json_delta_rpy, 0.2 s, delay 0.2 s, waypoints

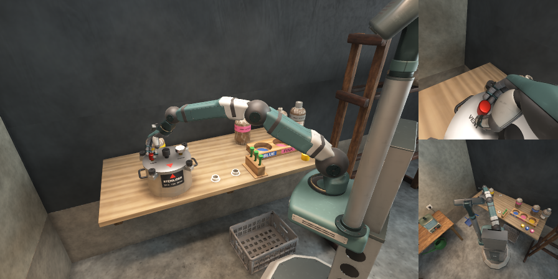R 767 305 191, -5 39 -92, 98 -18 -13, 36, tips 15 21 124, 24 73 126, 7 72 125. Base. Camera -66 865 762, 57 -68 -46, -78 -63 -4

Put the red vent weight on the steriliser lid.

{"arm": {"position": {"x": -0.6, "y": -0.9, "z": 22.9}, "rotation": {"roll": 0.2, "pitch": 0.0, "yaw": -0.4}, "grip": 0.65, "thumb": {"thumb_x": 0.0, "thumb_y": -17.0, "thumb_z": 0.0}, "index": {"index_x": 0.0, "index_y": 17.0, "index_z": 0.0}, "middle": {"middle_x": 0.0, "middle_y": 17.0, "middle_z": 0.0}}}
